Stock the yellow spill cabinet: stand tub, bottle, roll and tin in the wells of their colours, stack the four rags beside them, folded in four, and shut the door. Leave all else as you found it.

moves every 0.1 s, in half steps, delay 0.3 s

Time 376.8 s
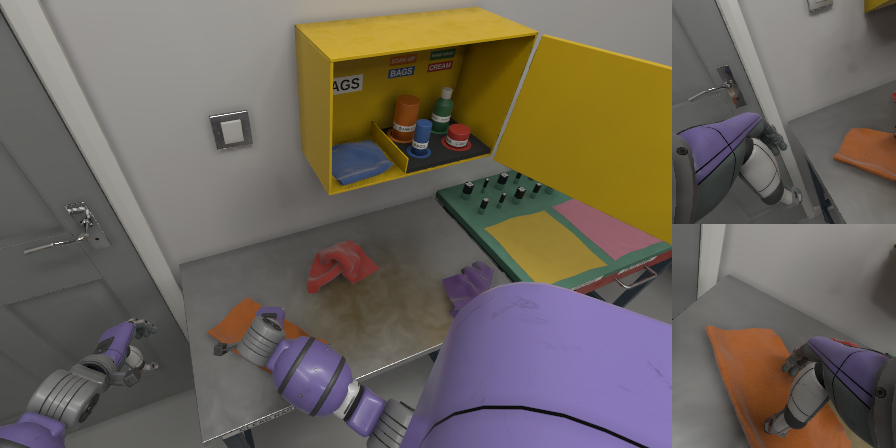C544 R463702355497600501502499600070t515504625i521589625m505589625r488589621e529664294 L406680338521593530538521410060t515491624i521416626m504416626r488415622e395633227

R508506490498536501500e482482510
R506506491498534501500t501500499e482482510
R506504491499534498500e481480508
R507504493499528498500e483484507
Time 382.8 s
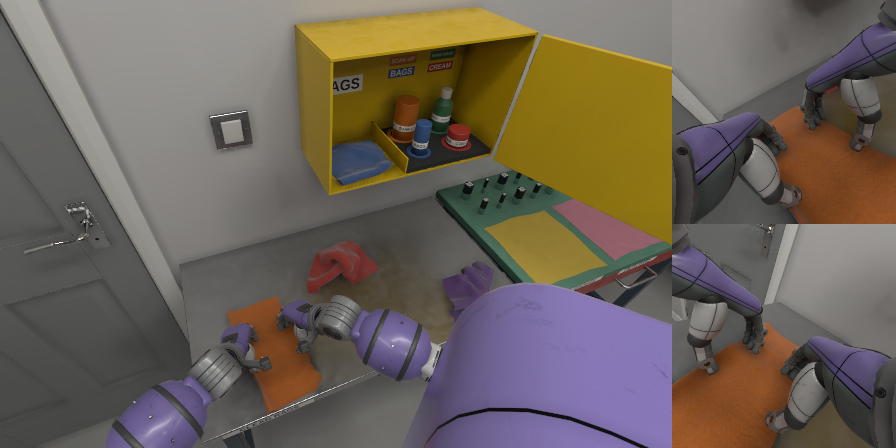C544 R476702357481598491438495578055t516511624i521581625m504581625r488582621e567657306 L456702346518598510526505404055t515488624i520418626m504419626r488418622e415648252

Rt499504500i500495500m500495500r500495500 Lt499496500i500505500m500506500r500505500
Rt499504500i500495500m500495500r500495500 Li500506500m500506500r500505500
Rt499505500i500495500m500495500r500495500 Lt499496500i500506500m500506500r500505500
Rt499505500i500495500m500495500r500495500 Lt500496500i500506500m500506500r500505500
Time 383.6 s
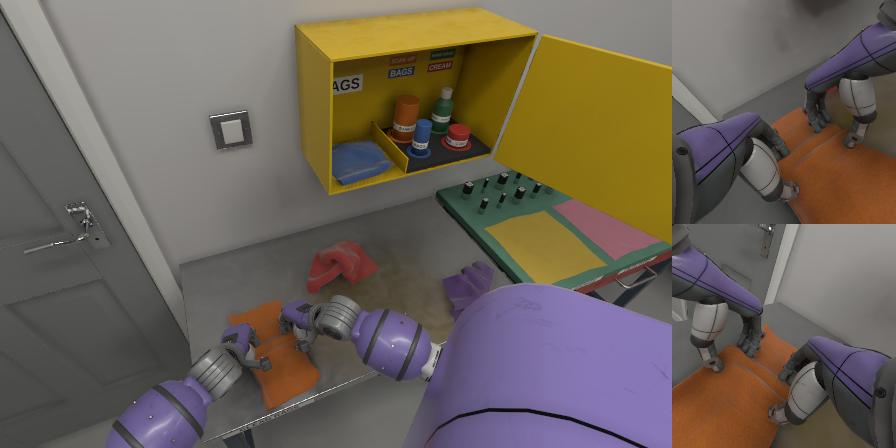C544 R476702357481598491438495578035t516519625i521568626m504570625r488569621e567657306 L456702346518598510526505404035t515481624i521431626m504432626r488430622e415648252

Rt499505500i500494500m500496501r500495500 Lt499495500i500506500m500506500r500505500
R502508499500500500500t499505500i500494500m500496501r500495500 Lt499495500i500507500m500506500r500505500
Rt499506500i500493500m500496501r500495500 Lt500495500i500507500m500506500r500505500
Rt499506500i500493500m499495500r500495500 Lt500494500i500507499m500506499r500505500
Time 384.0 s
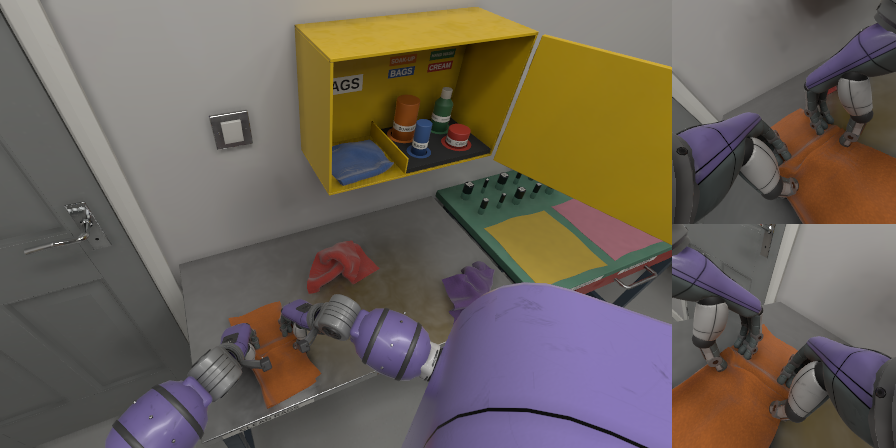C544 R476702357481598491437495578024t516524625i521562626m504565625r488563621e567657307 L456702346518598510526505404024t515477624i521438626m504438626r488437622e415648252

Rt500507500i500492499m499495500r500495500 Lt500494500i500508499m500506500r500505500
Rt500508499i500491498m500494499r500495500 Lt500494500i500508499m500506500r499505500
Rt499504499i500491498m500494500r500495500 Lt500493500m500505500r499505500
Ri500498499m500495500r500495500 Lt500493499i500506498m500506499r500505500
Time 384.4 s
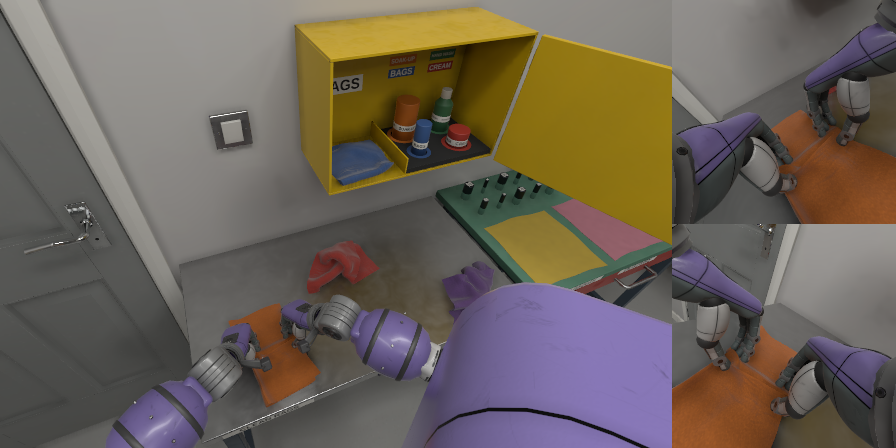C544 R476702357481598491437494578016t516527625i521556627m504561626r488557622e567657306 L456702346518598510526505404012t515472625i521446626m504444625r488443622e415648252

Rt499502499m500495500r500495500 Lt500491499m500506499r500505500
Rm500495500r500495500 Lt500488496i499507497m500503498r500506500
Rm500495500r500496500 Lt502472490i497515494m500507496r500504500
Rm500495500 Lt504459480i496523488m501511493
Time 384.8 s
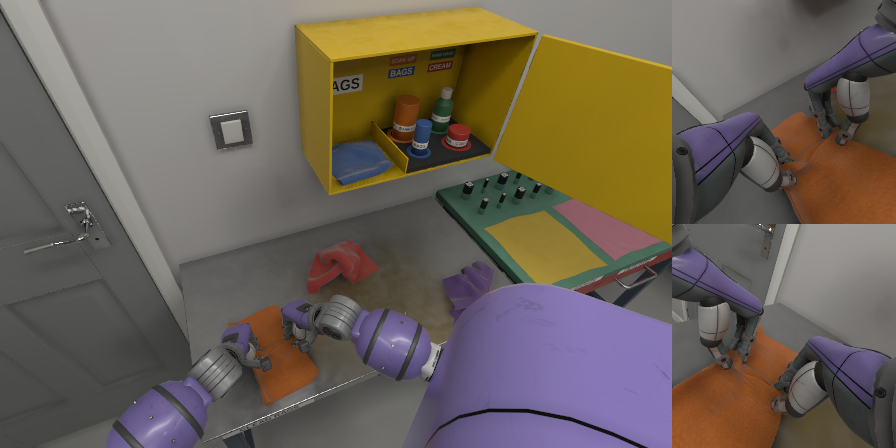C544 R476702357480598491437494578009t516528625i521550625m504555625r488551622e567657306 L456702346518598510526505404006t515470626i522450625m504449626r487449622e415648252

Rt500512497i500495498m500498499 Lt506458478i495524487m501513493
Rt502527491i499487494m500495496 Li493522488
Rt504541482i498479489m501491494 Lt506460479i495524487
Rt504544479i497478488m501489494
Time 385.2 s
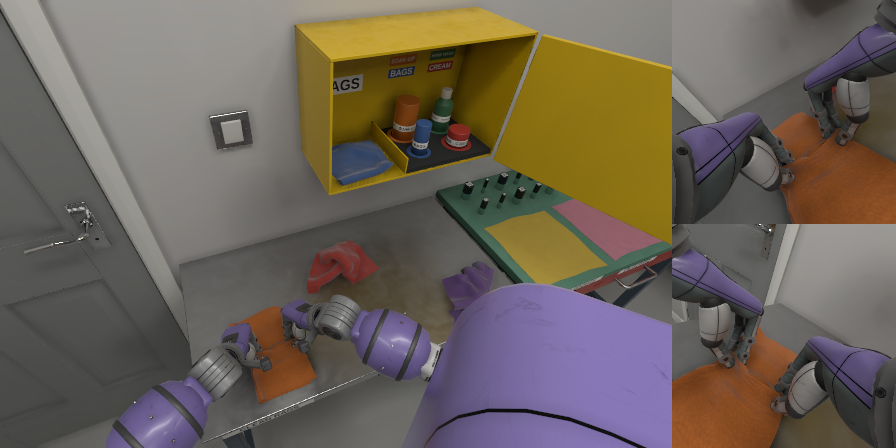C544 R476702357480598491437494578006t516528625i521548625m504551625r488547622e567657306 L456702346519598510526505404000t515465624i523452625m505449625r487452622e415648252

hold
Ri497476487
Rt504542478m499488494 Lt506460479
hold
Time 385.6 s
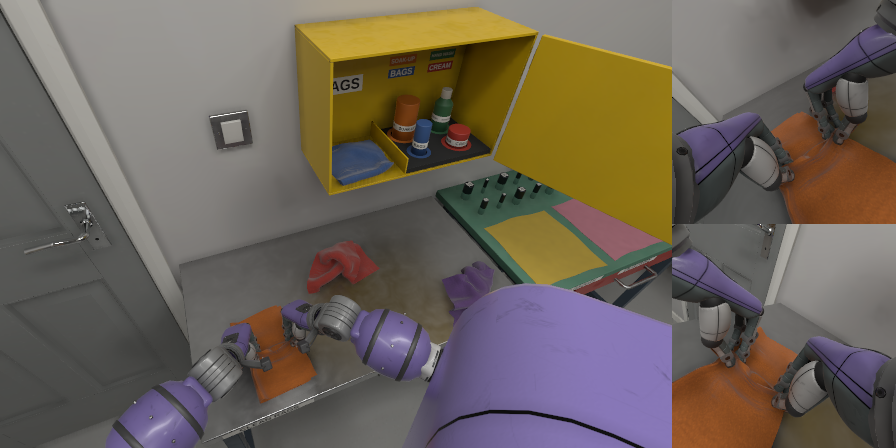C544 R476702357480598491437494578002t516532625i521548625m506550624r488547622e567657306 L456702346519598510526505404000t515465624i522451625m507449625r487452622e415648252

hold
hold
hold
R504502499 L497500499
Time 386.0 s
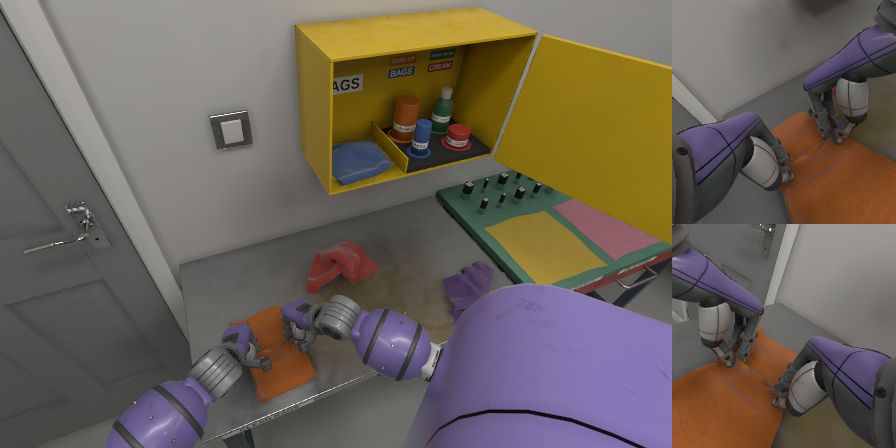C544 R476702357480598491437495578002t516532625i521548625m508550625r488547622e567657306 L456702346519598510526505404000t515465624i522451625m507449625r487452622e415648252

R504494499502500499500 L497494499501500502500
R504488502503502501500 L497488499m498514493
R504484502 L497484499503500501500
R506480501503500501500 L497480499504500502500
R504478499504500502500 L497478499505502504500
R503476501507500503500 L497476499505502504500
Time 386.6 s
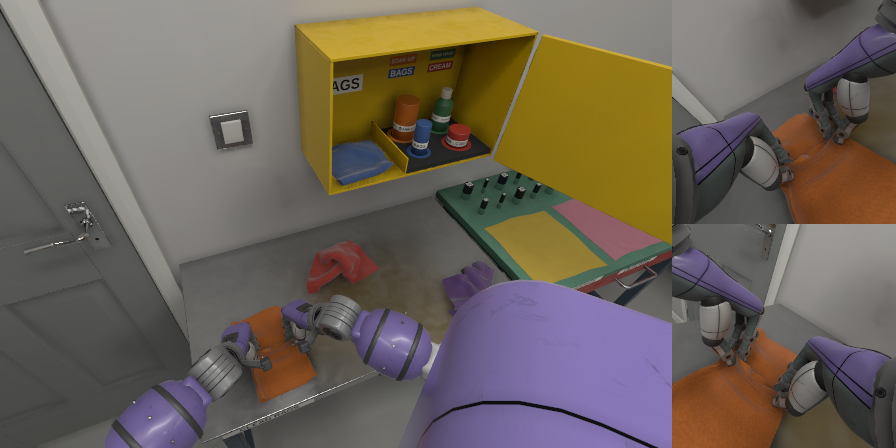C544 R476700357480598492438494578002t516532625i521548625m508550625r488547622e568657306 L456700346518598511526506404000t515465624i522451625m507449626r487452622e414647252

R504476502507500503500 L497474499506502506500
R504472502507500503500 L498470501509500506500
R504468502508502504500 L498468501510500508500
R504466502509500506500 L497468499510500508500e491488497
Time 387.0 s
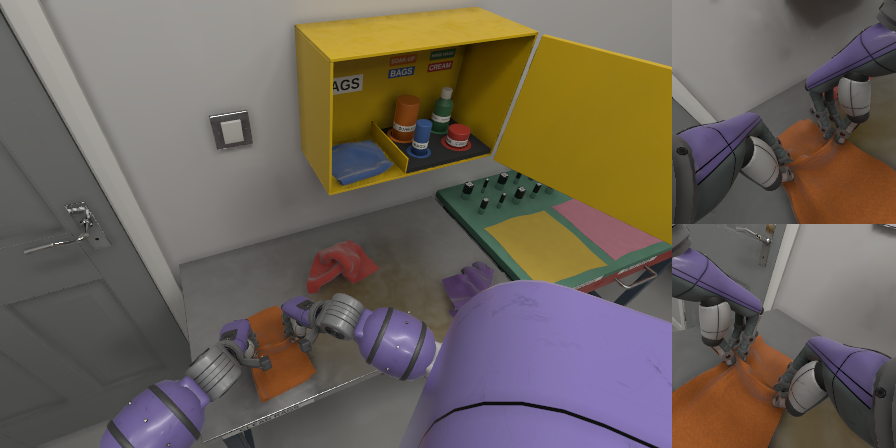C544 R476695356479598495438490578002t516532625i521549625m508550625r488547622e569657306 L456695346516598514525510404000t515464624i522451625m507449626r487453622e413646251

R502464503509500506500 L497464502513502508500
R502462506509500506500e514488507 L496460505513500508500
R500460507509500506500 L494460506511498509500
R501456512512498507500 L494456509512498511500
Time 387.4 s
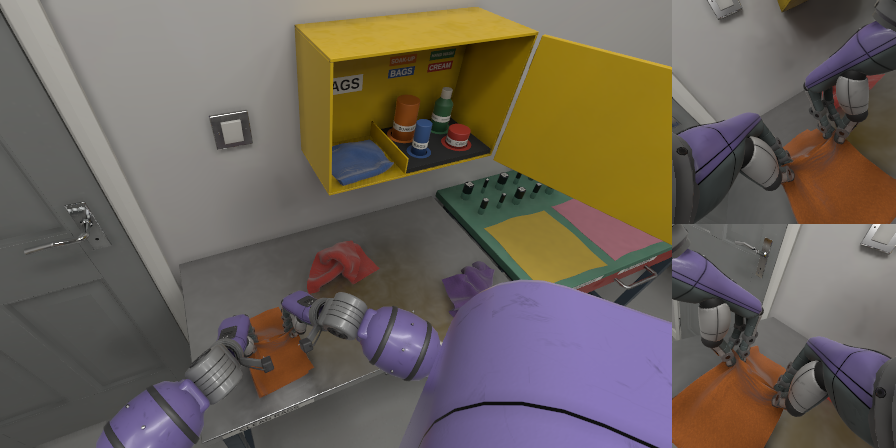C544 R476689357475597501439484577002t516532624i521549625m508550625r488547622e572656306 L456689347511597521524518405000t515464624i522451625m507449626r487453622e412645251

R502454513512498507500 L493454512515498512500
R502452513513498508500 L495452513515498512500
R500452514513498508500 L495452513514498510500
R500452514512498507500 L493452512514498510500e498484508
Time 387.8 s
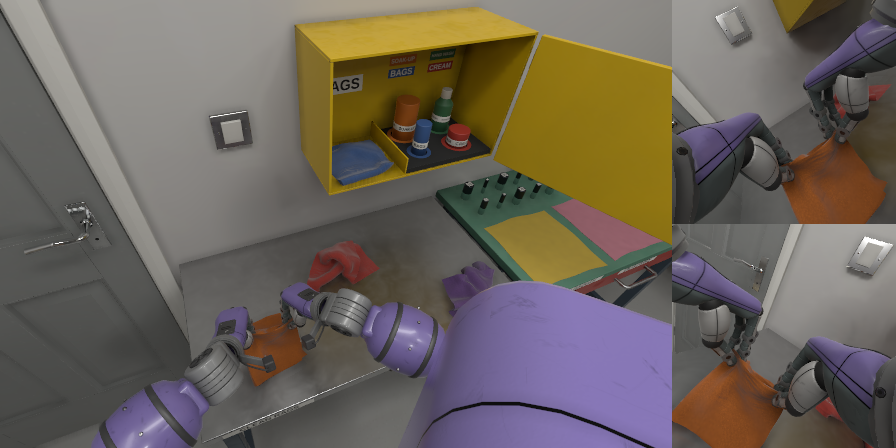C544 R476680358471595507439475575002t516533624i521549625m508550625r488547622e573654308 L455680349505595530523528407000t515464624i522451625m507449626r487453622e411644251

R499454513512500507500t504541479 L493456512512496511500e497484507
R501470509508500504500 L493472507508498509500
L497488502
hold
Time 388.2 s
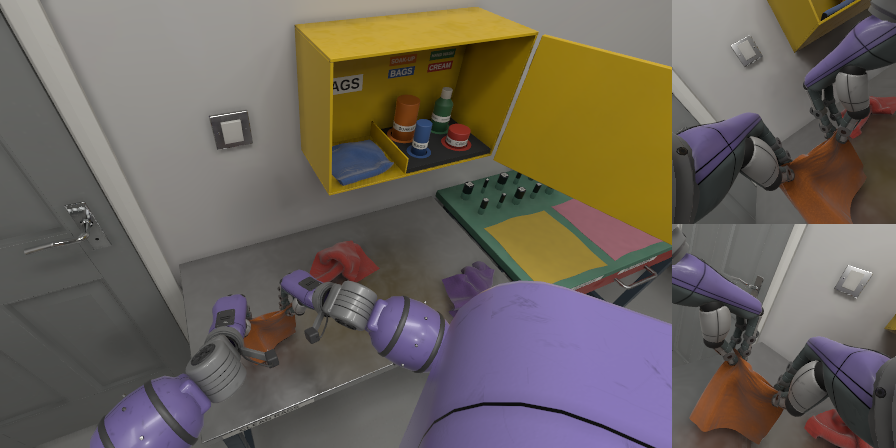C544 R475671361465593514440466572002t517533624i521549625m508550625r488547622e574652309 L454671352498592539522539410000t515464624i522451625m507449626r487453622e411641253

hold
hold
hold
hold
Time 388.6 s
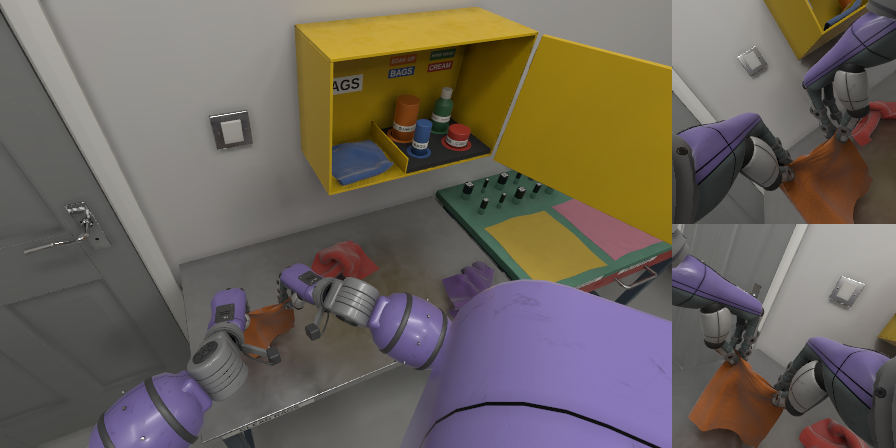C544 R474668362464592516440464571002t517533624i521550625m508550625r488547622e574652309 L453668352495591542521542412000t515464624i522451625m507449626r487453622e411641253

hold
hold
hold
hold
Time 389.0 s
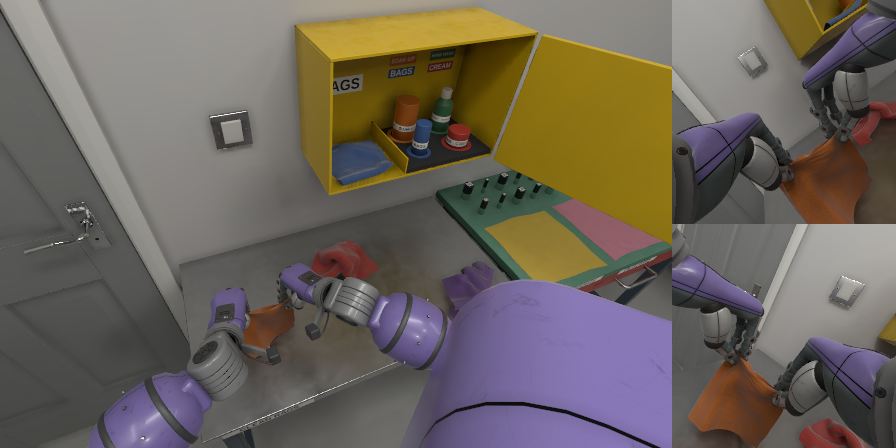C544 R474668362464592516440464571002t517533624i521550625m508550625r488547622e574652309 L453668352495591542521542412000t515464624i522451625m507449626r487453622e411641253

hold
hold
hold
hold
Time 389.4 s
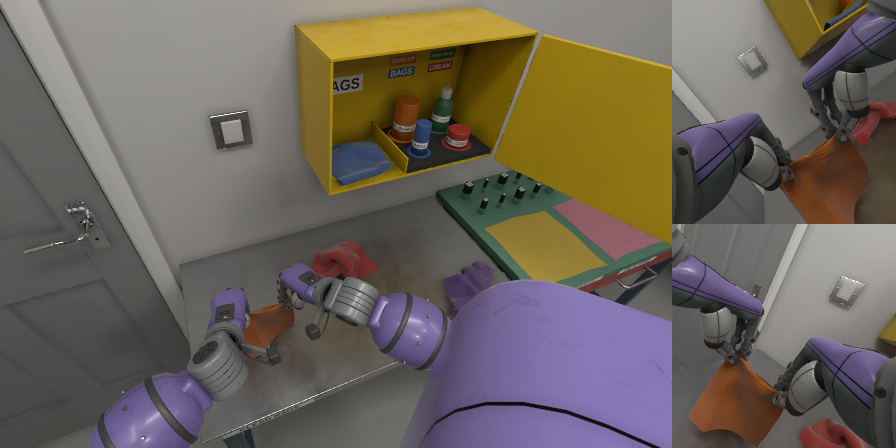C544 R474668362464592516440464571002t517533624i521550625m508550625r488547622e574652309 L453668352495591542521542412000t515464624i522451625m507449626r487453622e411641253

hold
hold
hold
R504494502502500499500 L499498498
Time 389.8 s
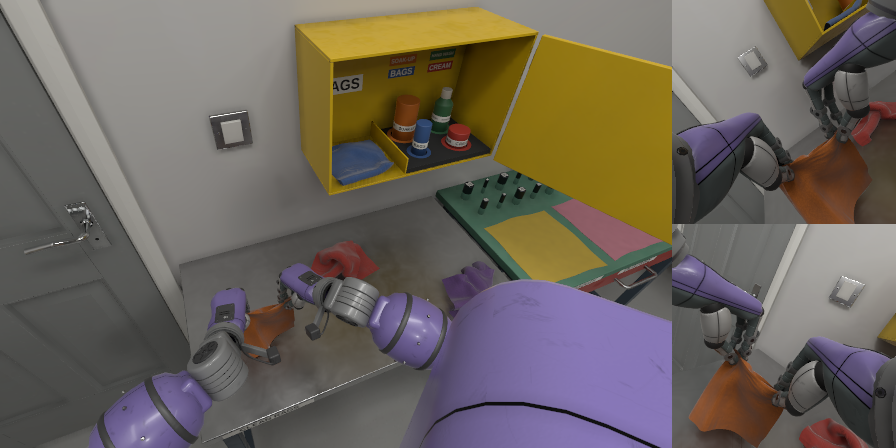C544 R474668362464592516440464571002t517533624i521550625m508550625r488547622e574652309 L453668352495591542521542412000t515464624i522451625m507449626r487453622e411641253

R510476493506500501500 L506478491507498503500
R519454485509498503500 L513456484512496504500
R524442479511498505500 L518444476514494507500
R524438479511498505500 L519440475514494507500
R523438480511498505500 L519440478514496507500e498488508
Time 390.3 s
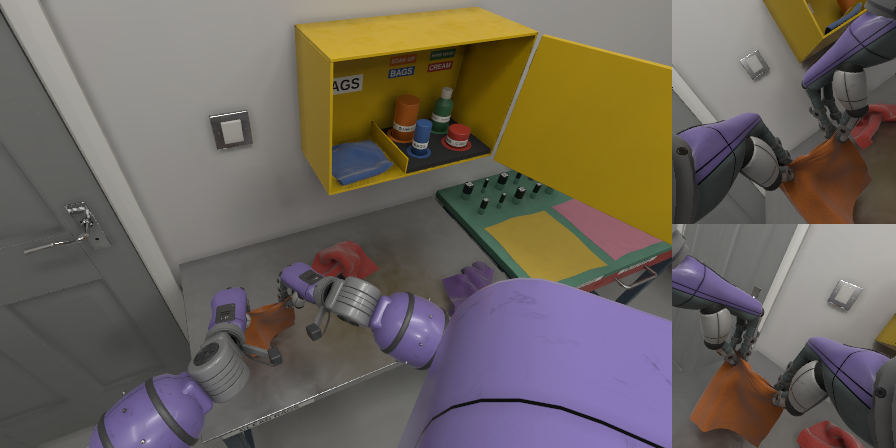C544 R476664360463591519440461570002t517533624i521550625m508550625r488547622e576651309 L455664351494589545521546414000t515464624i522451625m507449626r487453622e411641253

R523440480511498505500 L517442479516496506500e499486510
R523438477512496507500 L519440478516494506500
R523438477512496507500 L520440477514494507500
R523440477511498505500 L520442477514496507500
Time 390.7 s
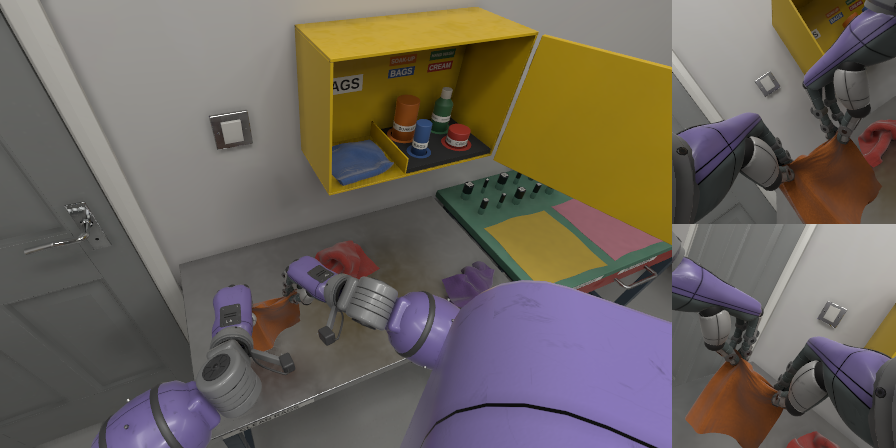C544 R480652356459588525441454566002t517533624i521550625m508550625r488547622e582649309 L459652347488583554522555420000t515464624i522451625m507449626r487453622e411639254

R522440478512498504500e526474502 L520440477516496509500
R522440478512498504500 L519442478516494506500
R522440478511496505500 L520442479514494507500e510482522
R523440477511496505500 L520444479514496507500e511482524
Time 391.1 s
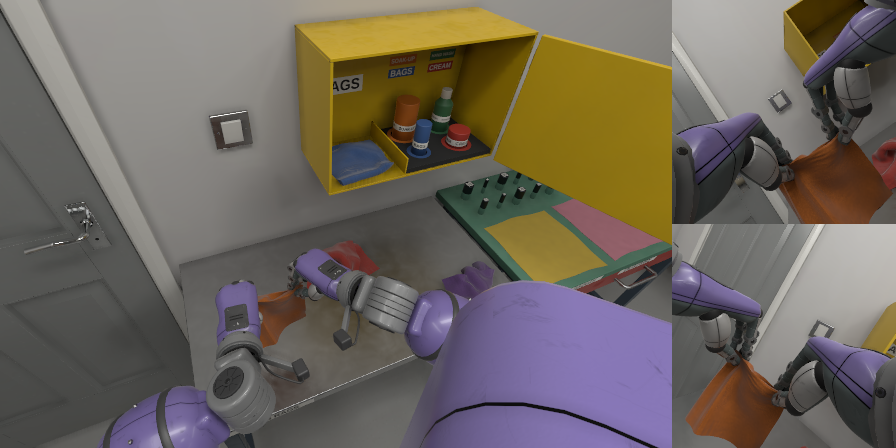C544 R484640351455584531441446561002t517534624i521550626m508550625r488547622e587645308 L463639342483576563522565427000t515464624i522451625m507448626r487453622e412638257

R520444479511498505500 L520446479514496507500e510482522
R514464486 L512466485
R507482496 L504484495504498502500
hold
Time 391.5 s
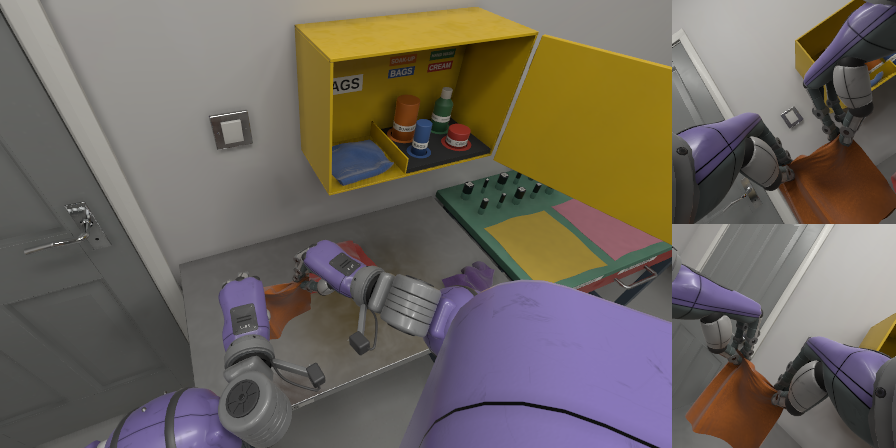C544 R487629347452580536442441556002t517534624i521550626m508551625r488547622e590641309 L466629339478569569521572434000t515464624i522451625m507448626r487453622e414635260

R501500502501500502500
hold
hold
hold
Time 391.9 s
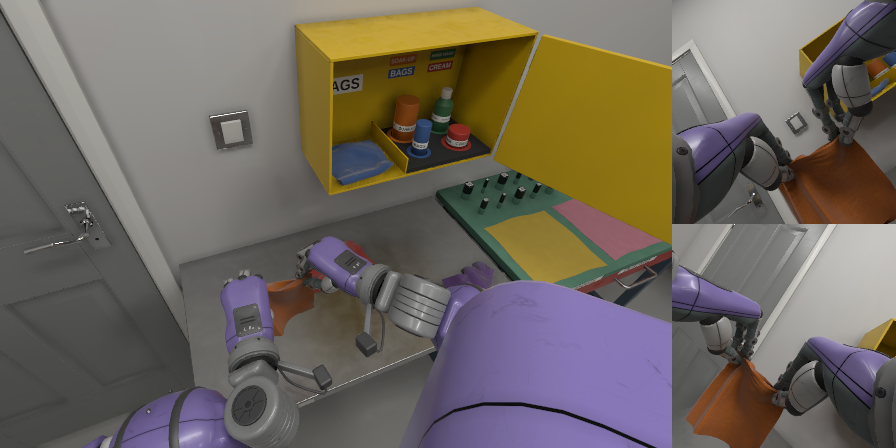C544 R488626346451579537443439555002t517534624i521550626m508551625r488547622e592640309 L467626337476567571521574436000t515464624i522451625m507448626r487453622e415634262

hold
hold
hold
B500499500
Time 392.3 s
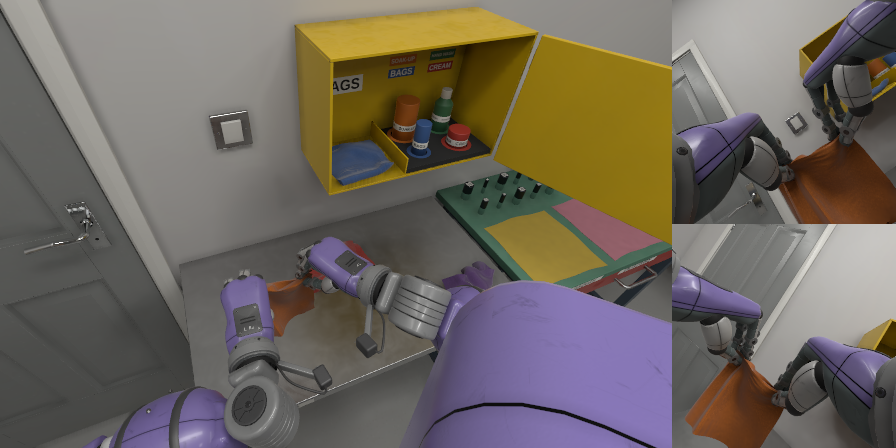C544 R488626346451579537443439554002t517534624i521550626m508551625r488547622e592640309 L467626337476567571521574436000t515464624i522451625m507448626r487453622e415634262

B502496500
L500502500 B505491500
B508485500
B511479500
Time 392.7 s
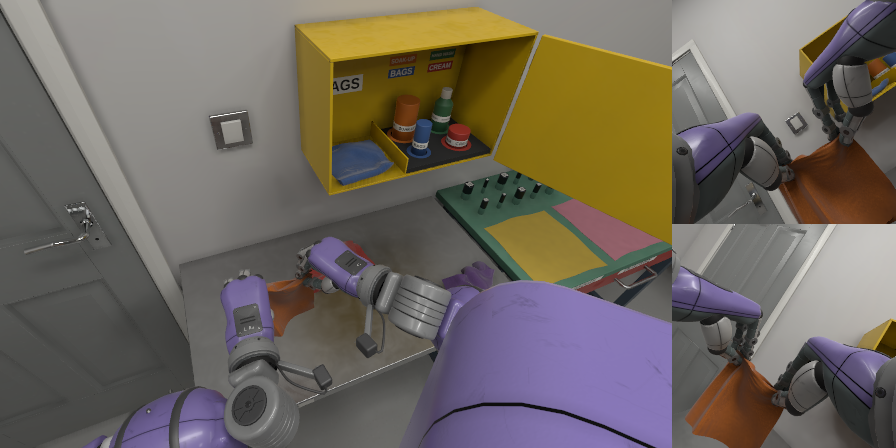C544 R488626346451579537443439554002t517534624i521550626m508551625r488547622e592640309 L467625338476567571521574437000t515464624i522451625m507448626r487453622e416634263

B514474500
B516470500
B518466500
B519464500
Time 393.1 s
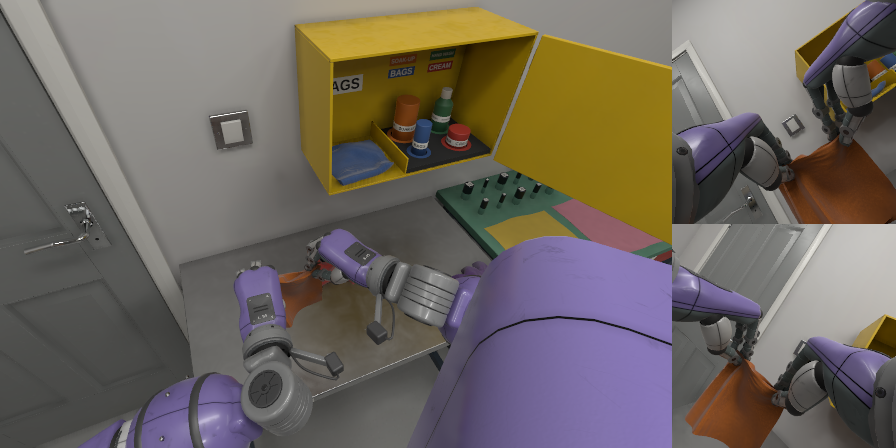C544 R494626353451579537443439554002t517534624i521550626m508551625r488547622e598640316 L473626344476567571521574436000t515464624i522451625m507448626r487453622e421634269

B520462500
B520461500
B521461501
B520464501
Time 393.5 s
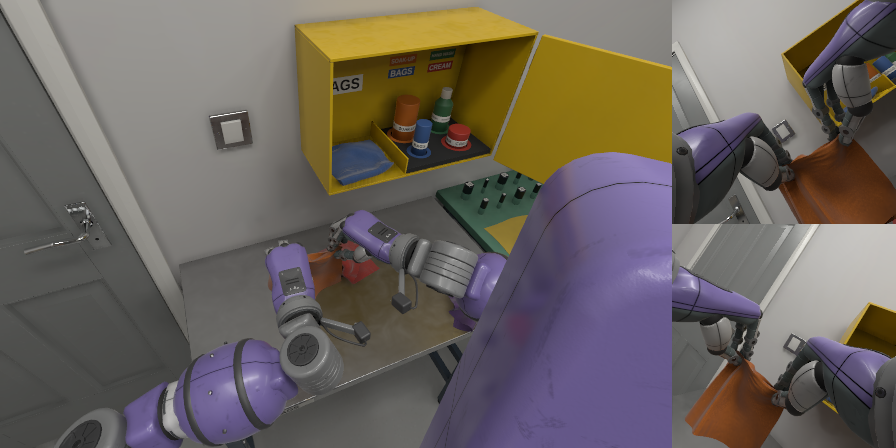C544 R503626364451579537443439554002t517534624i521550626m508551625r488547622e605640325 L482626355476567571521574436000t515464624i522451625m507448626r487453622e429634278

B519465500
B517468500
B515470500
B513475500
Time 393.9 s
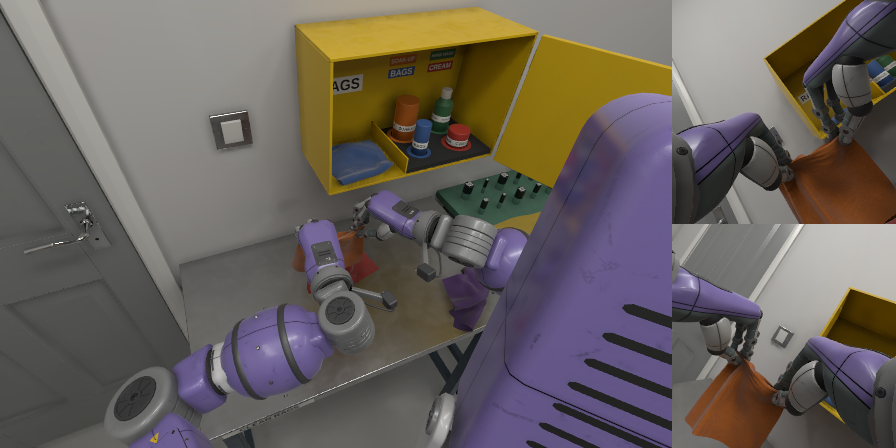C544 R515626380451579537443439554002t517534624i521550626m508551625r488547622e619640342 L495626371476567570521574436000t515464624i522451625m507448626r487453622e443634295

B510480500
B508486500
B505492500
hold
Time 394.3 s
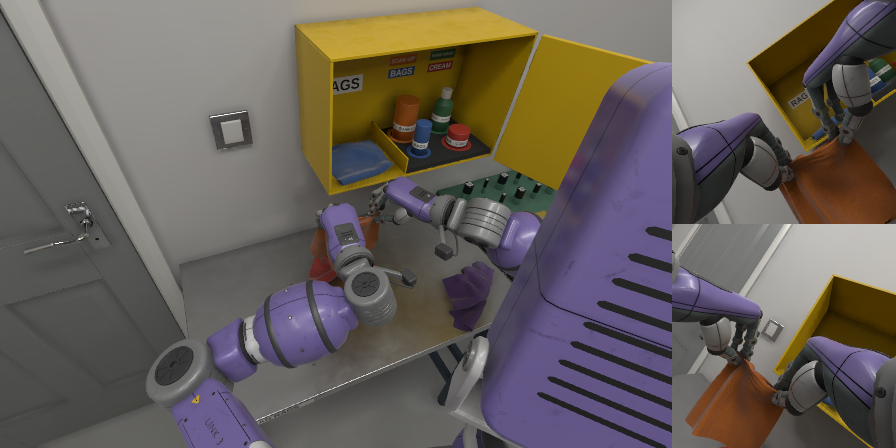C544 R523626389451579537443439554002t517534624i521550626m508551625r488547622e627640351 L503626380476567570521574436000t515464624i522451625m507448626r487453622e451634304

hold
hold
hold
hold
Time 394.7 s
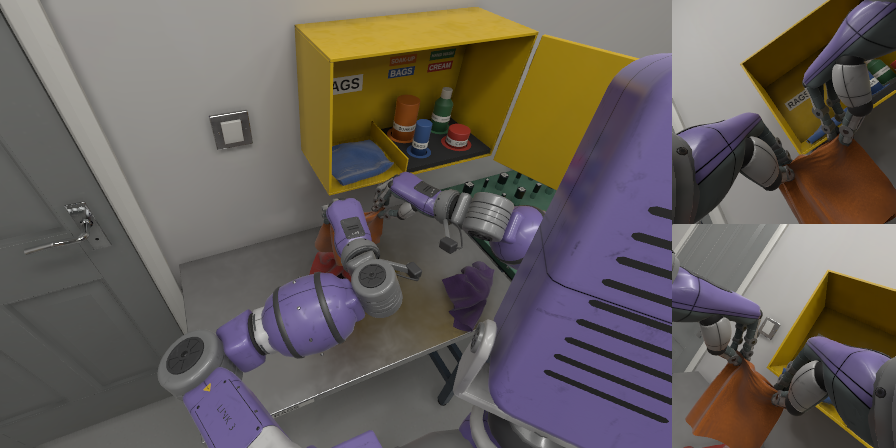C544 R525626391451579537443439554002t517534624i521550626m508551625r488547622e628640353 L504626382476567570521574436000t515464624i522451625m507448626r487453622e452634306

hold
R500500500 L500500500
hold
hold
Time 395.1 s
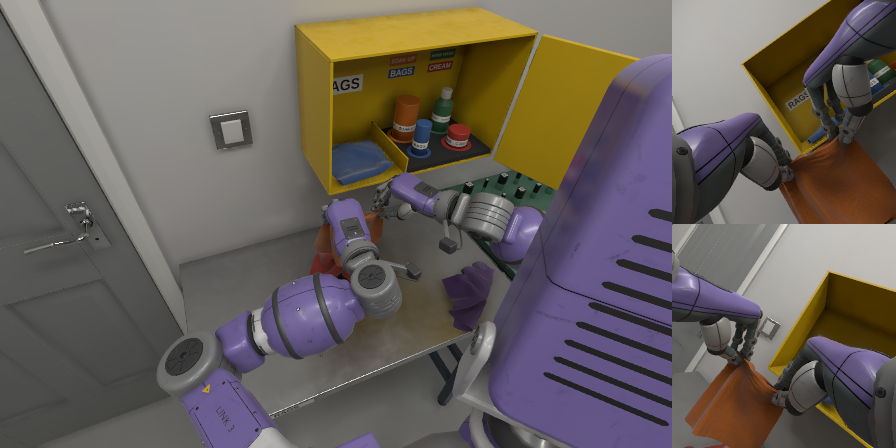C544 R525626391451579537443439554002t517534624i521550626m508551625r488547622e628640353 L504626382476567570521574436000t515464624i522451625m507448626r487453622e452634306

hold
hold
hold
hold
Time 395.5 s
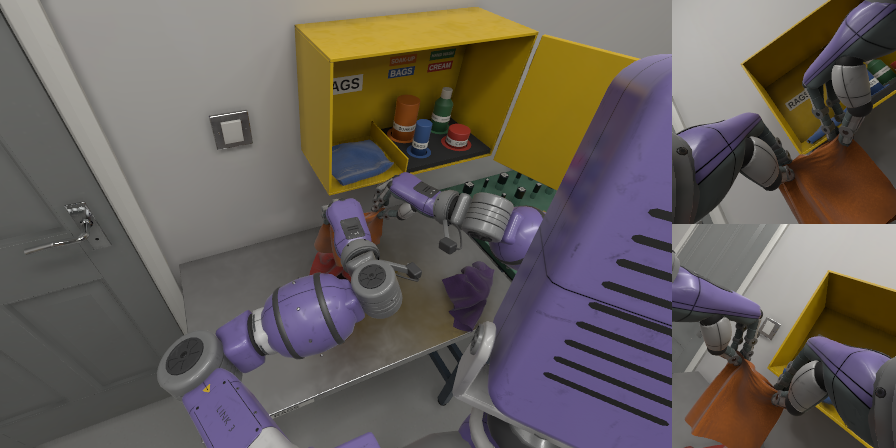C544 R525626391451579537443439554002t517534624i521550626m508551625r488547622e628640353 L504626382476567570521574436000t515464624i522451625m507448626r487453622e452634306

R511476509504500502500 L508478509506498501500
R519454518509500506500 L519454518511498505500
R526440524512498507500 L526442524513496505500
R526442524513498505500 L526442524513496505500e529470536
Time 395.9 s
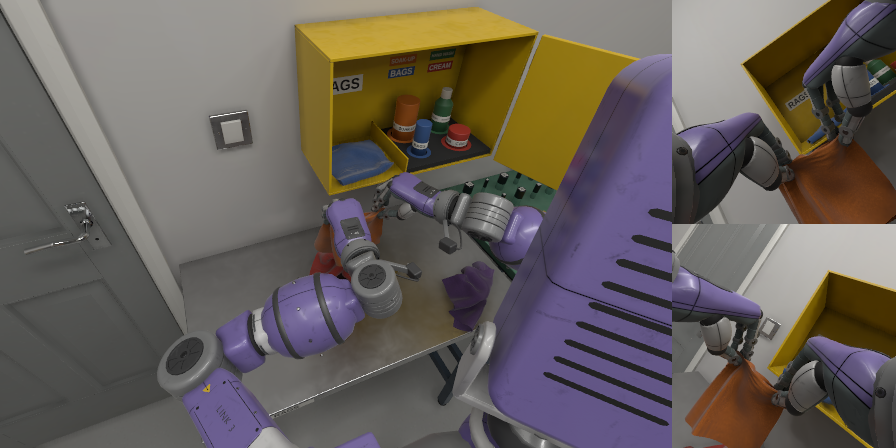C544 R525625391451578538443438554002t517534624i521550626m508551625r488547622e629639353 L504625382476566571521575437000t515464624i522451625m507448626r487453622e453634307

R526440524513498505500 L524442525515496504500e527468533
R526440524512500507500 L523442523515498504500e527468530
R526442524512500507500 L523444523513498505500e528472527
R526442524512498507500 L523442523514496507500e530472526
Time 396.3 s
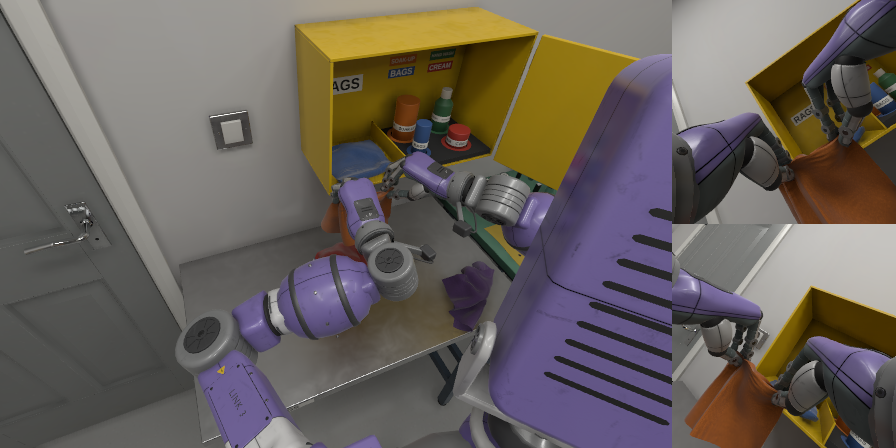C544 R530612396447573544445431548002t517534624i521550626m508551625r488547622e632634353 L509612387472558576520581445000t515464624i522451625m507448627r487453622e459628315

R526442524512498507500 L526442524516496506500e530470526
R526442524512500507500 L526446524515496504500e531470525
R526442524513500505500 L524444525515498504500e529470522
R522446522512498507500 L522446522513498505500e527470518
